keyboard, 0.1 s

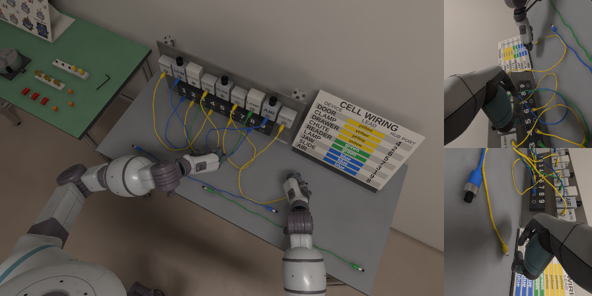R 342 1232 406, 65 61 45, -53 -7 85, 6, tips 24 39 133, 26 77 136, 8 55 92. L -50 1060 483, 8 62 78, -100 6 5, 10, tips 24 -37 133, 26 -80 135, 9 -54 92. Base. Camera 1279, 0 91 42, 100 0 0

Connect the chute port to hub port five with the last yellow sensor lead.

R> d2 f9 w2 x1
